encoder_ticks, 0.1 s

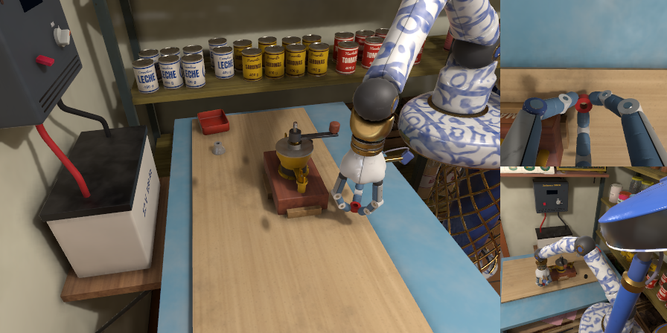R joints -28 44 12 86 -10 52 -17, 489 312 67, 0 0 -100, 50 87 0, 18, tips 0 -17 146, 14 8 147, -16 9 146. Torso joints 554. Base. Camera 771 828 593, -9 -80 -60, -99 14 -5
1728,2547,2183,3025,1929,2635,1857,18,0,-17,146,14,8,147,-16,9,146,554,0,0,2048

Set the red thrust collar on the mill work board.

1724,2571,2178,3034,1924,2598,1863,4,0,-8,142,3,1,141,-6,3,141,554,0,0,2048
